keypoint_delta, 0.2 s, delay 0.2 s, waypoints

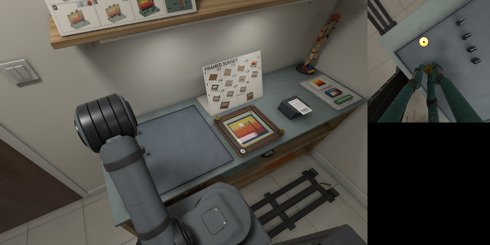R -193 756 300, -1 100 1, -60 -1 80, 24. Base. Head -26 50. Camera 824, 0 77 64, 100 0 0

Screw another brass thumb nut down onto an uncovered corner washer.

R587483532507500517498501479 B500499500 E504501
